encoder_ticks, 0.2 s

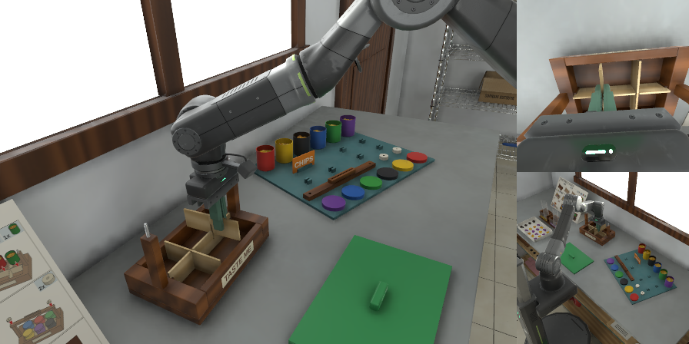R joints -26 69 47 1 67 21, 698 246 89, -4 0 -100, -8 100 0, 3. Torso joints 531. Base. Camera 292 687 526, 50 -72 -48, -84 -54 -5
1749,2829,2579,2058,2806,2287,3,531,0,0,2048

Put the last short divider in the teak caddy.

1747,2824,2600,2051,2771,2293,0,531,0,0,2048
